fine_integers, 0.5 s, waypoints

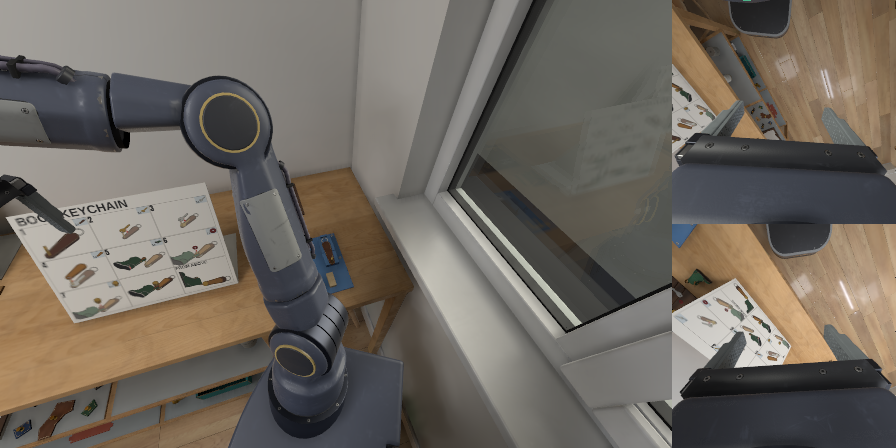R 421 -155 414, 0 0 -100, 3 100 0, 110. L 392 214 452, 0 0 -100, 0 100 0, 110. Base. Head -77 51. Camera -11 -74 700, 14 -62 -77, -98 -22 0
42097,-15474,41399,-515,-31409,-6,11000,39186,21370,45184,-1,-31394,9,11000,0,0,0,-13506,8841

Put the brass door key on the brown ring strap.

41770,-26915,38825,-7012,-31081,255,4284,39158,21297,45208,-2,-31406,3,11000,2,-5,5,-13489,8834
